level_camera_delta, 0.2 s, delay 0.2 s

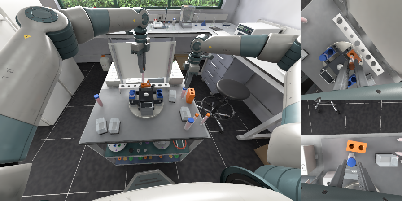R 244 446 539, 0 100 -1, -13 -1 -99, 32. L -53 351 575, -1 100 -1, 46 1 89, 17. Base. Camera 600, 0 75 66, 100 0 0

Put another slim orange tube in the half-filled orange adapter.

R500499500 L501510500500500500483 B500500500
